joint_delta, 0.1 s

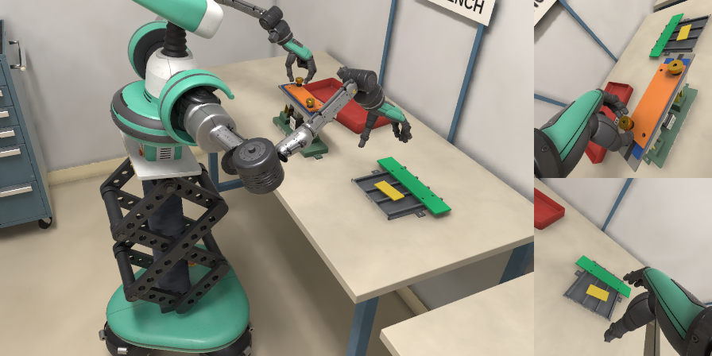R joints 86 87 -58 109 82 -75 23, 494 -401 1070, 1 0 -100, 100 0 1, 96, tips 15 -12 123, 21 106 124, 4 106 125, -13 107 122, -28 104 102. L joints 132 47 -111 117 88 -56 43, 488 71 1044, 0 1 -100, -87 50 1, 33, tips 15 -23 124, 23 -71 126, 6 -71 126, -10 -40 63, -22 -39 57. Torso joints 228. Base. Camera -255 -1315 1750, 34 74 -58, 92 -40 2

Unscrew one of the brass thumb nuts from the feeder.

R499500499500499500500500 L418526566429674524106501t500500500i500500500m500500500r500500501l501500501 B500500500
